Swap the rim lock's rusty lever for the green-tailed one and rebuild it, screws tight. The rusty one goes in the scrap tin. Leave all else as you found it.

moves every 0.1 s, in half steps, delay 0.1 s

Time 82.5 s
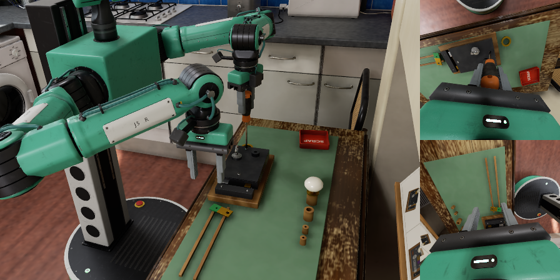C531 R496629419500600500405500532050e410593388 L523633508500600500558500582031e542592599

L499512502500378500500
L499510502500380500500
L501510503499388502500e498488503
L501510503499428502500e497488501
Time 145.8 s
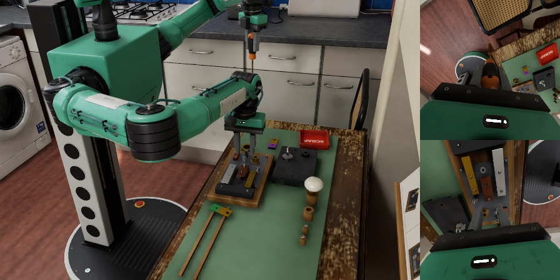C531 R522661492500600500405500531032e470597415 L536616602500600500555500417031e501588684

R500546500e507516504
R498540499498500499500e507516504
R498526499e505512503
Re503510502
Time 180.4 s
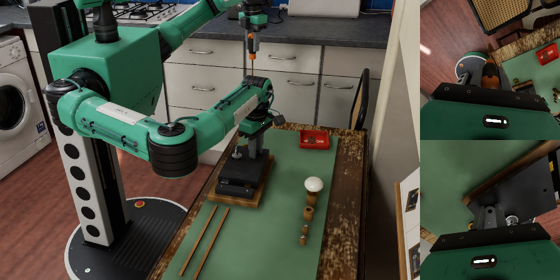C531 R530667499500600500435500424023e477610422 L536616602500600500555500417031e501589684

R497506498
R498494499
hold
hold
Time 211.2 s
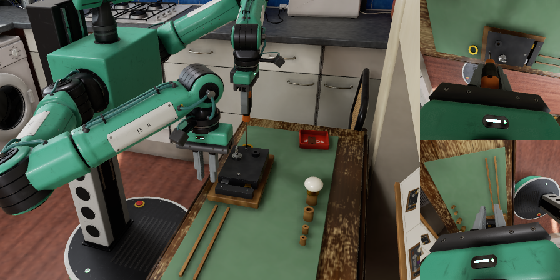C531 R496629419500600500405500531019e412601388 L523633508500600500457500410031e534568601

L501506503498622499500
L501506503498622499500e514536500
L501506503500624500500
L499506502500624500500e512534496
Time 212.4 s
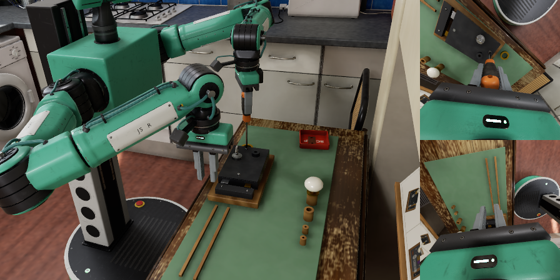C531 R496629419500600500405500531019e412601388 L523633508500600501498499600031e540585599

L501506503500622500500e507528497
L501506503500624500500
L500506504498616499500e506528499
L500506504498572499500
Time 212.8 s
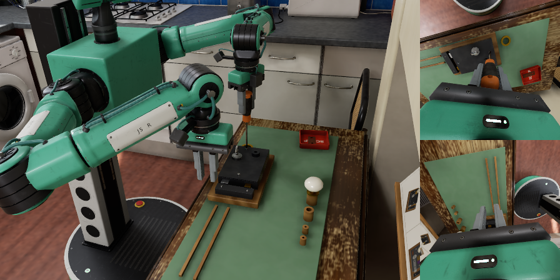C531 R496629419500600500405500531019e412601388 L523633508500600501577500564031e542590599

L501506503500526500500
L499506502500506500500
hold
hold
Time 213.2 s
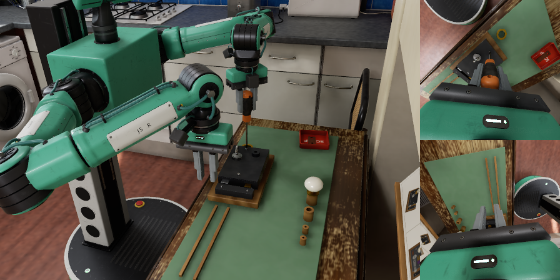C531 R496629419500600500405500531019e412601388 L523633508500600500593500537031e542592599

L501496503
L498488503500492500500
L498488503500450500500e496480502
R498496503 L498492503500406500500
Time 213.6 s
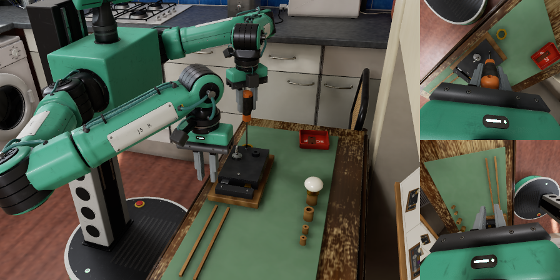C531 R496629419500600500405500531019e412601388 L523632508500600500591500542031e541590599

L499496502500382500500
L499498502500380500500e494476501
L499498502500378500500
L499496502500378500500
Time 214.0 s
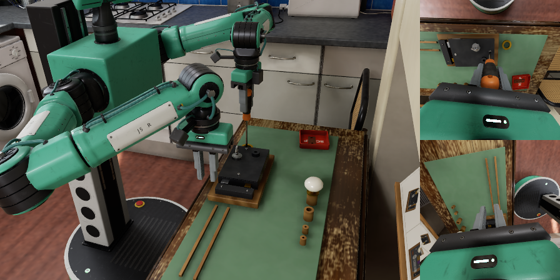C531 R496629419500600500405500531019e412601388 L523631508500600500538500592031e541586599

L499498502500378500500e493476500
L498498503500380500500
L498496503500378500500e492472502
L499496502500378500500
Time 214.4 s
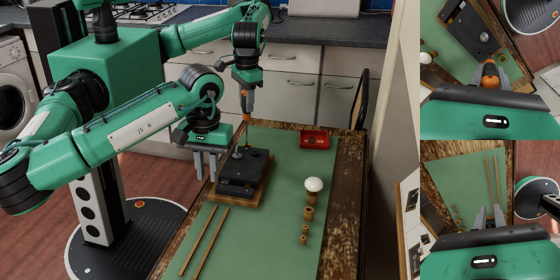C531 R496629419500600500405500531019e412601388 L523631508500600500452500588031e539581600

L499498502499378502500e490472501
L501498503499378502500
L500498504500378500500e487468501
L498498503500378500500
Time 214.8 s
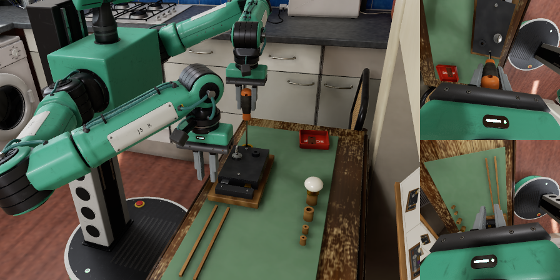C531 R496629419500600500405500531019e412601388 L523631508500600500400500507031e536573601

L498498503500378500500e487466499
L499498502499378502500
L498498503499380502500e483464497
L498498503500380500500
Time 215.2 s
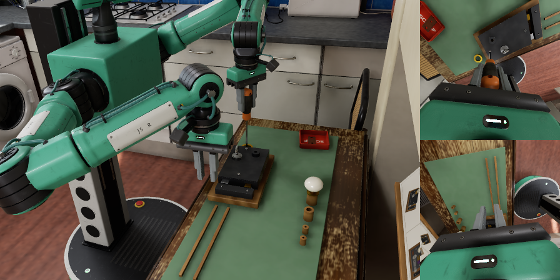C531 R496629419500600500405500531019e412600388 L523631508500600500425500434031e534567601

L498496503500378500500e478462493
L498498503500378500500
L498498503500378500500e477460492
L498498503500386500500
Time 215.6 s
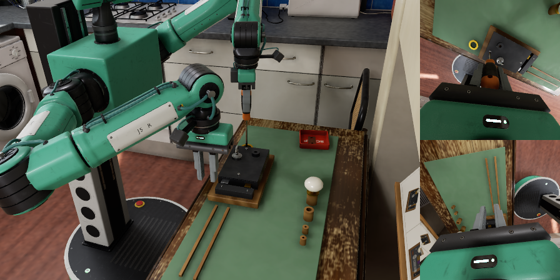C531 R496629419500600500405500531019e412601388 L523631509500600500505500400031e529559600

L499502502498432499500
L499510502498488499500
L499512502500550500500e514524500
L501508503500596500500e523538501
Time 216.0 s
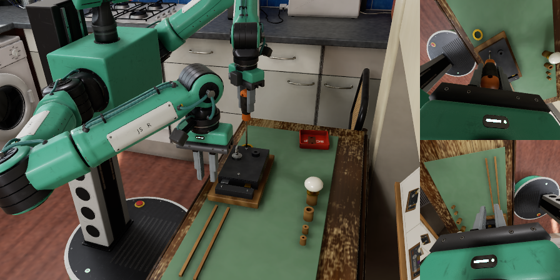C531 R496629419500600500405500531019e412600388 L523632509500600500552500415031e527554600

L499504502500618500500e527546503
L501504503500622500500
L501504503500622500500e524546503
L501504503500622500500
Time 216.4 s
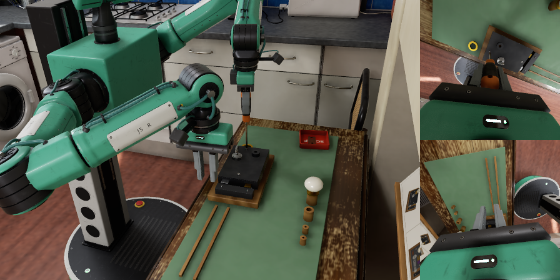C531 R496629419500600500405500531019e412601388 L523633508500600500467500406031e532564601

L499504502500622500500e520540498
L499504502500622500500
L501506503500622500500e517540499
L501506503500622500500
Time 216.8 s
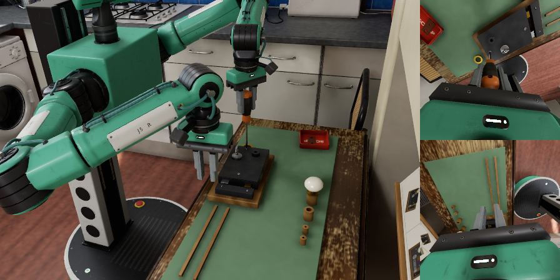C531 R496629419500600500405500531019e412601388 L523633508500600501410500456031e535570600

L501506503500622500500e514538500
L501506503498622499500
L499506502498622499500e513534499
L499506502500622500500
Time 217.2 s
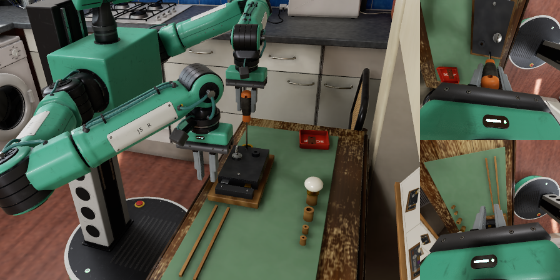C531 R496629419500600500405500531019e412601388 L523633508500600500414500552031e538578600

L499506502500622500500e509530496
L498506503500622500500
L500506504499622502500
L500506504499624502500e508532498
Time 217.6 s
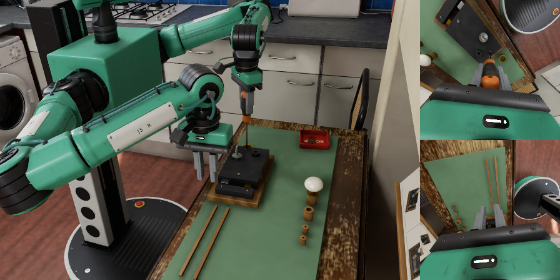C531 R496629419500600500405500531019e412601388 L523633508500600501475499597031e540582600

L500506504500622500500
L498506503500622500500
L499506502500622500500e506528494
L501506503500614500500
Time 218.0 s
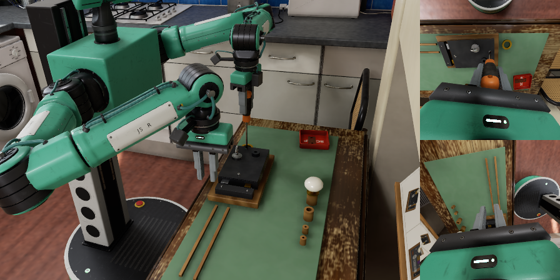C531 R496629419500600500405500531019e412601388 L523633508500600500569500573031e541589599

L500506504500574500500
hold
hold
hold
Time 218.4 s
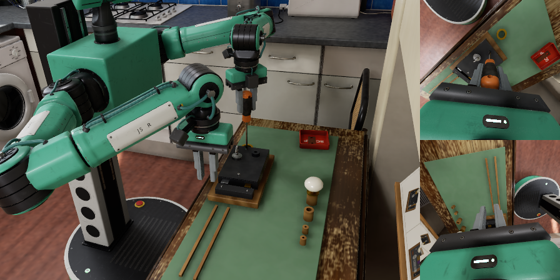C531 R496629419500600500405500531019e412601388 L523633508500600500593500537031e542591599

L499498502
L499490502500492500500
L499488502500452500500e497484501
L498492503500406500500e495476504
L498496503500384500500e495476504
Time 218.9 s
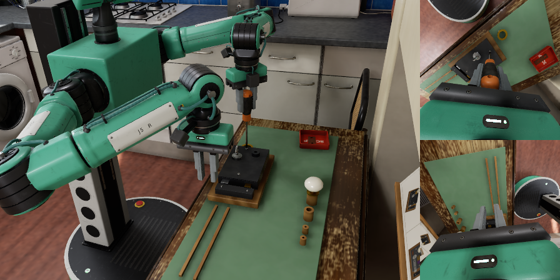C531 R496629419500600500405500531019e412601388 L523632508500600500587500550031e541590599

L499496502500380500500
L501498503500378500500e494478501
L499498502500378500500
L499498502500380500500e493474503
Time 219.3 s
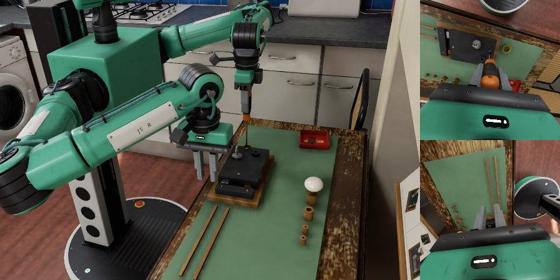C531 R496629419500600500405500531019e412601388 L523631508500600501517500599031e540584599

L499496502500380500500
L498498503500378500500e491472504
L498498503500378500500
L501498503500380500500e489470502
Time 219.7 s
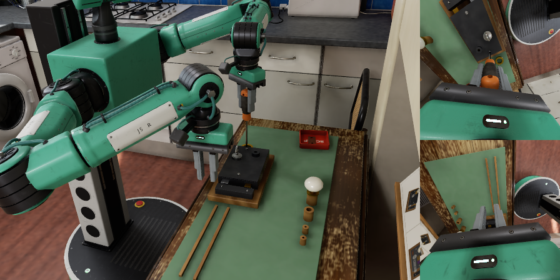C531 R496629419500600500405500531019e412601388 L523632508500600501426499567031e538577600

L501498503500380500500
L498496503500378500500e487466501
L498498503500378500500
L499498502498378499500e486468500
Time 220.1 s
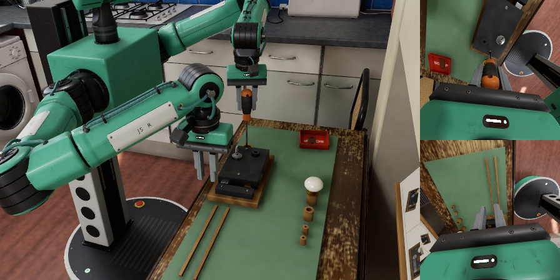C531 R496629419500600500405500531019e412601388 L523632508500600501400500495031e536572601

L499498502497378501500
L498496503499378502500e482464498
L498498503499378502500
L498496503500380500500e478460493
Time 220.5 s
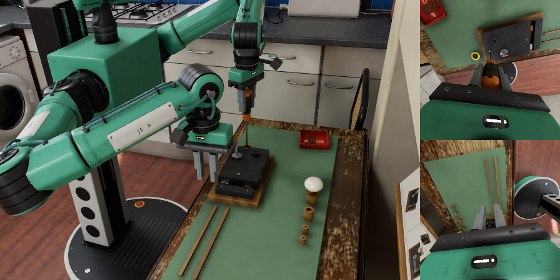C531 R496629419500600500405500531019e412601388 L523631508500600500451500413031e531562601

L498498503500378500500
L498498503500380500500e475460491
L498500503500388500500
L499504502500432500500
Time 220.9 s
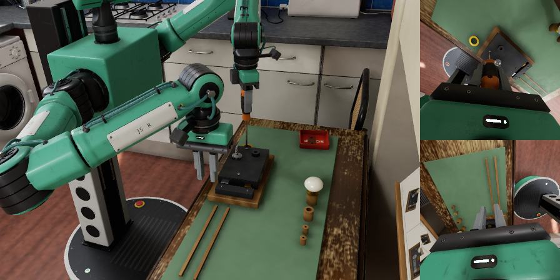C531 R496629419500600500405500531019e412601388 L523632509500600500527500404031e527555600

L499510502
L499508502
hold
L498502503500502500500
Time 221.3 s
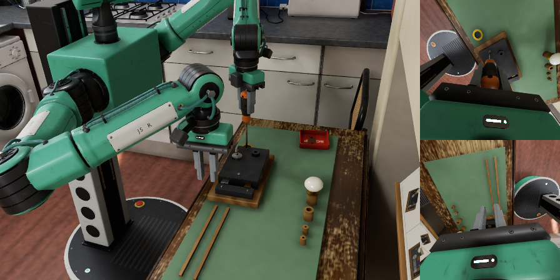C531 R496629419500600500405500531019e412601388 L523633509500600500554500416031e526553599

hold
L498502503500510500500
L498506503500550500500e513520501
L501510503500594500500
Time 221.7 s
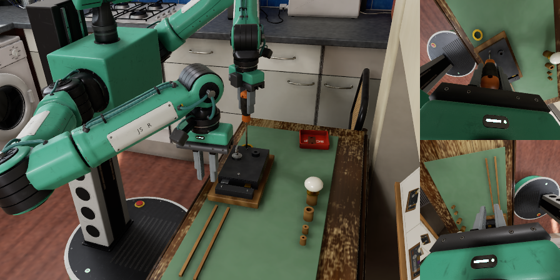C531 R496629419500600500405500531019e412601388 L523633509500600500552500415031e526553599

L501510503500618500500e531548503
L501512503499622502500e528548504
L501512503500624500500e527548503
L499512502500624500500e525550502
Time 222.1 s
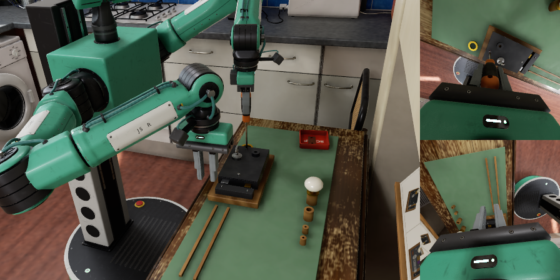C531 R496629419500600500405500531019e412601388 L523633509500600500468500405031e532563600

L501512503500622500500e523548501
L501512503500622500500e522546499
L501512503500624500500e520544498
L499512502500622500500e517542499
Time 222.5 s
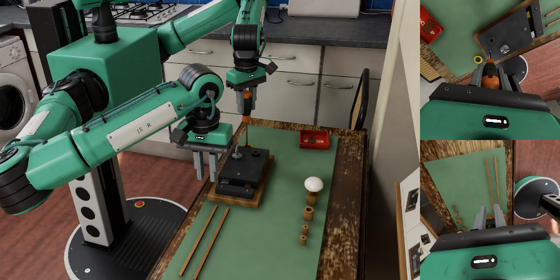C531 R496629419500600500405500531019e412601388 L523633508500600501406500466031e536570600

L499512502500622500500e515542498
L499512502499622502500e515542498
L501512503499624502500e514540500
L501512503499624502500e513538501
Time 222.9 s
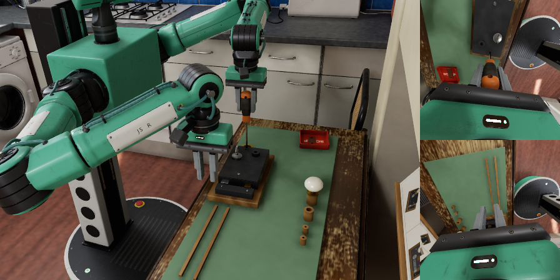C531 R496629419500600500405500531019e412601388 L523633508500600501409500542031e537576600

L499512502499622502500e513538499
L499512502498622499500e511538498
L498512503498622499500e511538498
L501512503499622502500e510536499
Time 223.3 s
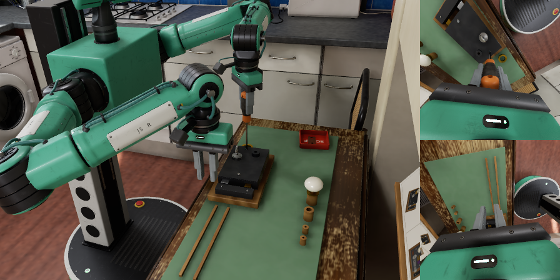C531 R496629419500600500405500531019e412601388 L523633508500600501475499597031e539581600

L501512503499624502500e508534498
L501512503500624500500e508534498
L499512502500622500500e508534498
L501512503500614500500e507530497
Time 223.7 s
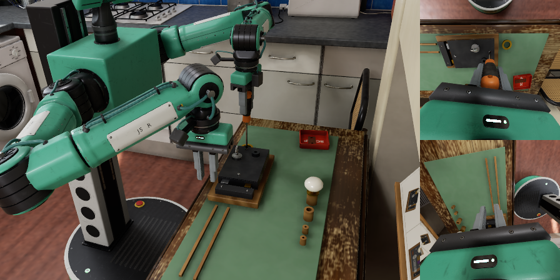C531 R496629419500600500405500531019e412601388 L523633508500600501569500573031e541588599

L500512504499574502500
hold
hold
L499512502500502500500
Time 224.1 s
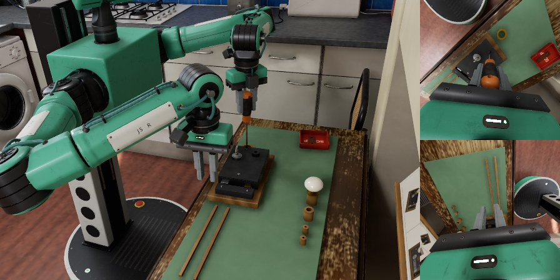C531 R496629419500600500405500531019e412601388 L523633508500600500593500537031e541590599

hold
hold
L501500503
L501490503500492500500
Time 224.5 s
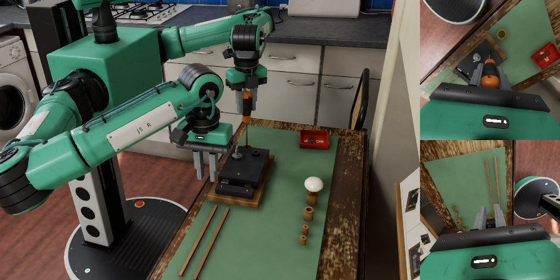C531 R496629419500600500405500531019e412601388 L523633508500600500593500537031e541590599

L499488502500450500500
L498490503500406500500e495476504
L498496503500384500500e494472506
L498498503500378500500
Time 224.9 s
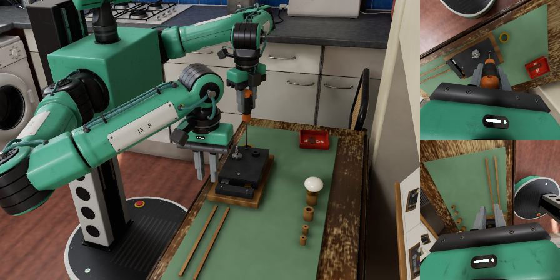C531 R496629419500600500405500531019e412601388 L523632508500600500575500567031e541587599

L499498502500378500500
L499498502500380500500e493474503
L499496502500378500500
L498498503500378500500e491470504
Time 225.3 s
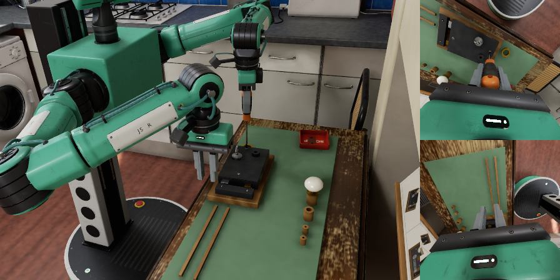C531 R496629419500600500405500531019e412601388 L523632508500600500484500599031e539580600

L499498502500378500500
L501498503500378500500e490472501
L499498502500378500500
L498498503500378500500e488470500
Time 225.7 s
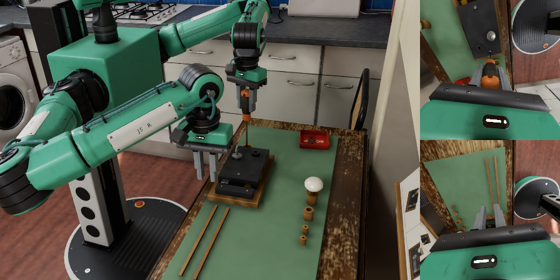C531 R496629419500600500405500531019e412601388 L523632508500600500419500558031e537576600

L498498503499378502500
L500496504499378502500e486466500
L500498504500380500500
L499498502500380500500e482464495
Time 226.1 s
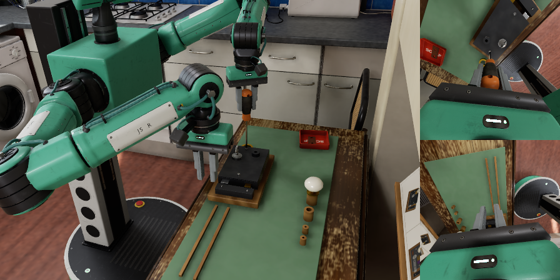C531 R496629419500600500405500531019e412601388 L523632508500600500404500472031e535569601

L499498502500378500500
L498496503500378500500e480462494
L496498502499378502500
L498498503499378502500e475460491
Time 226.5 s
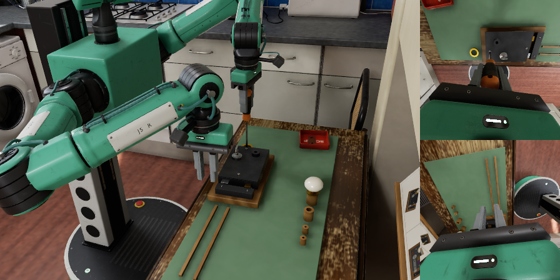C531 R496629419500600500405500531019e412601388 L523632508500600501461501408031e530560600

L498498503500378500500
L499496502500388500500
L498504503500432500500e485478490
L499510502
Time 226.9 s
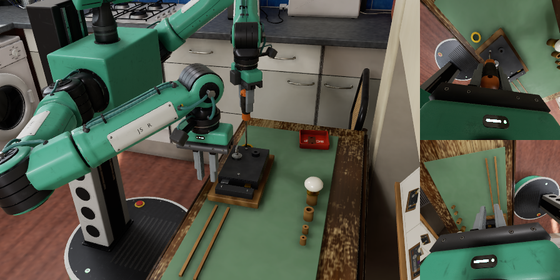C531 R496629419500600500405500531019e412601388 L523632508499600500551501414031e524551599

L499510502498500499500
L498504503
hold
hold
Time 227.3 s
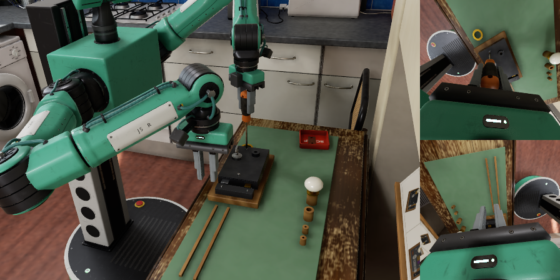C531 R496629419500600500405500531019e412601388 L523633509500600500554500416031e524551599

L499508502500550500500
L499512502500600500500e531546503
L501512503500622500500e533552504
L501510503500622500500e530550505
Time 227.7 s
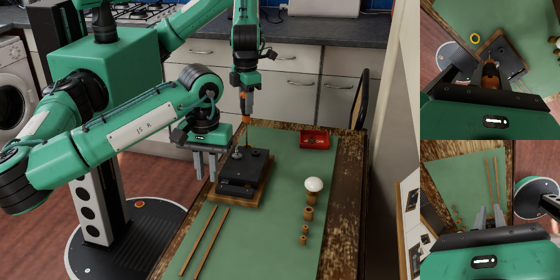C531 R496629419500600500405500531019e412601388 L523633508500600500522500402031e527554599

L501510503500622500500e528550504
L501512503500622500500e527548503
L501512503500624500500e525548502
L499512502500622500500e523546501
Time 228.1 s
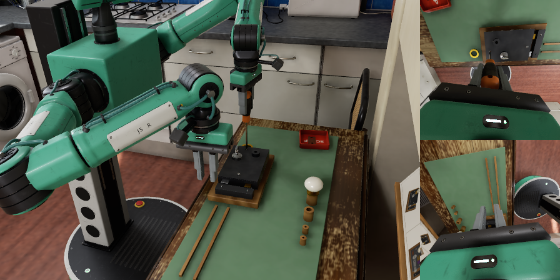C531 R496629419500600500405500531019e412601388 L523633508500600501438500422031e532563600

L499512502500622500500e522546499
L499512502500622500500e519544500
L501512503499624502500e517542499
L501512503499624502500e516542501
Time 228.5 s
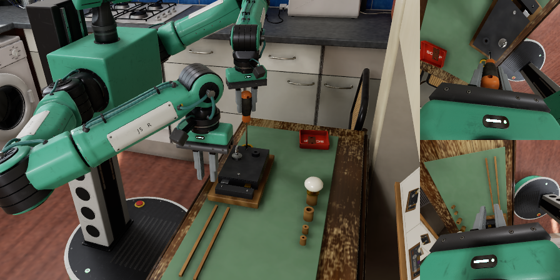C531 R496629419500600500405500531019e412601388 L523633508500600501400500509031e536572600

L499512502497624501500e515542498
L499512502498624499500e515542498
L499512502500624500500e514540497
L499512502499620502500e511536498
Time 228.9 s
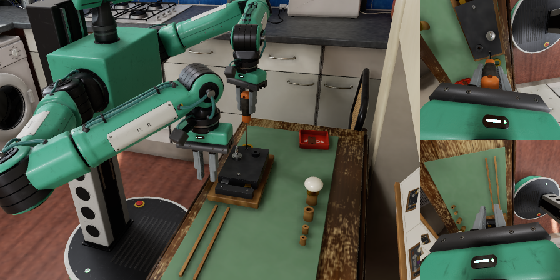C531 R496629419500600500405500531019e412601388 L523633508500600501444499583031e539579600

L499512502499594502500
L499512502497564501500
L498512503497550501500
L499512502499546502500
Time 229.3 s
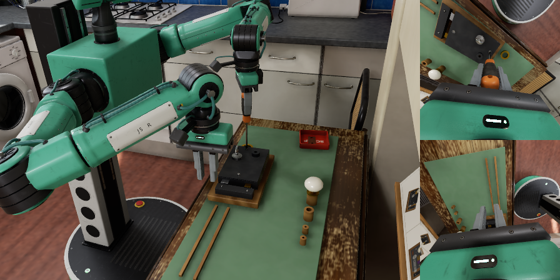C531 R496629419500600500405500531019e412601388 L523633508500600501498499600031e540582600

L499498502500492500500
hold
hold
hold
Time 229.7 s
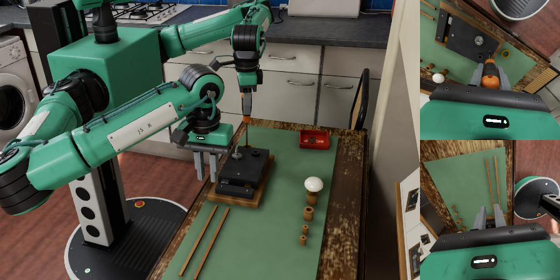C531 R496629419500600500405500531019e412601388 L523633508500600501498499600031e540583599

hold
L499490502
L499480502
L499468502500498500500e494480498
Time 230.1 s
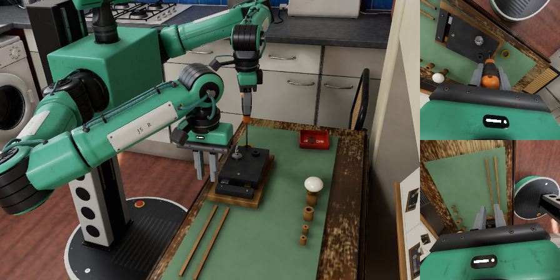C531 R496629419500600500405500531019e412601388 L523632508500600501499499600031e540583600

L497464501500492500500
L497470493500470500500
L495484485500446500500
L494492475500418500500e490474475
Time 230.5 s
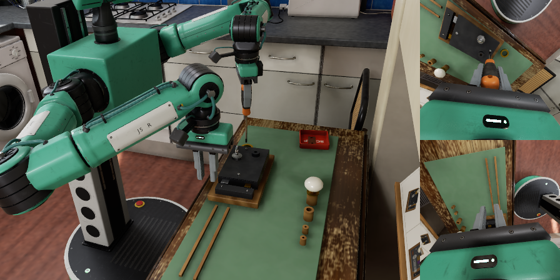C531 R496629419500600500405500531019e412601388 L523626507500600501489499599031e538578599

L490496468498396499500e485468467
L489496465498386499500e484468466
L489498465500384500500e483470463
L491498466500382500500e481470462
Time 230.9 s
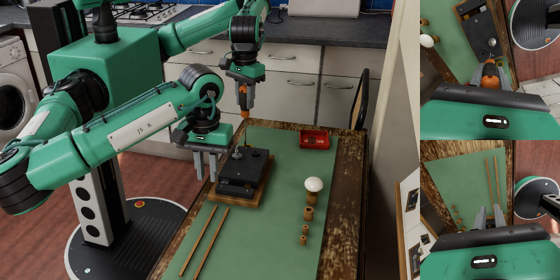C531 R496629419500600500405500531019e412601388 L521625500500600501427500568031e535572593

L491498466500382500500e479468463
L489496465498382499500e476466463
L488496466498382499500e474466462
L488498466498382499500e472468461
